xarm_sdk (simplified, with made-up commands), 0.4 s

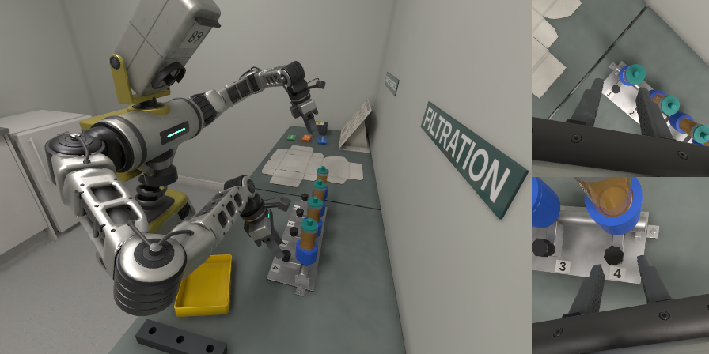R 411 -28 105, 45 16 -88, 33 -94 0, 41. L 426 334 329, 36 21 -91, 50 -86 0, 41. Base. Camera 534 -532 594, -27 84 -46, 95 31 1
right.set_servo_cartesian([410.7, -27.7, 104.7, 180.0, -28.7, 19.3])
right.set_gripper_position(320)
left.set_servo_cartesian([426.4, 334.5, 328.7, 180.0, -24.9, 30.2])
left.set_gripper_position(319)
base.move(0.0, 0.0, 0.0)

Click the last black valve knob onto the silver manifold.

right.set_servo_cartesian([374.5, -106.0, 155.6, 180.3, -18.0, 6.5])
right.set_gripper_position(621)
left.set_servo_cartesian([426.4, 334.2, 328.8, 180.0, -24.9, 30.2])
